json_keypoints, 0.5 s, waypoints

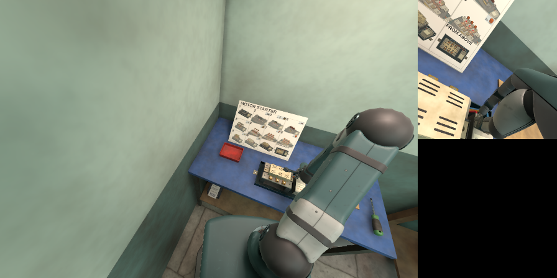R 445 -272 103, 2 -4 -100, 81 -58 4, 0, tips 15 35 124, 16 56 126, 7 44 67. Base. Camera 15 180 906, 62 6 -78, 9 -100 0
{"arm": {"points": [442.7, -267.0, 222.5, 437.3, -265.7, 102.2, 453.6, -277.4, 103.1], "thumb": [14.8, 35.1, 124.3], "index": [16.3, 56.1, 125.7], "middle": [6.8, 44.0, 66.9]}, "base": [0.0, 0.0, 0.000]}

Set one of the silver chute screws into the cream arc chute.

{"arm": {"points": [431.1, -245.6, 224.7, 425.1, -243.7, 104.5, 441.4, -255.3, 105.1], "thumb": [15.6, 41.1, 122.7], "index": [17.1, 50.5, 123.9], "middle": [6.7, 43.9, 67.6]}, "base": [0.0, 0.0, 0.001]}
